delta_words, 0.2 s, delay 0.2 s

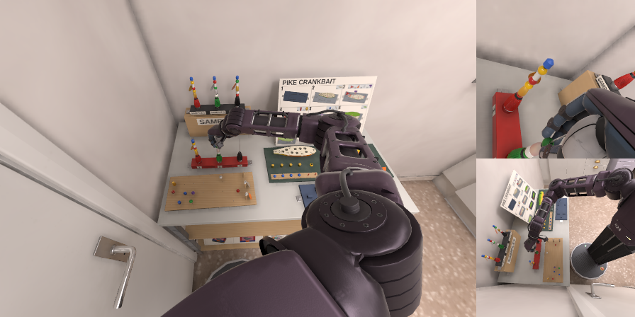R -83 537 454, 0 100 0, -76 0 65, 7, tips 12 29 105, 20 48 106, 6 48 105, -8 34 52, -18 33 47. Base. Head -34 54. Camera 669, 0 81 59, 100 0 0

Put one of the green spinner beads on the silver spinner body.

R up 22 open 14t500493500i500508500m500508500r500500502l500500501 B500500500
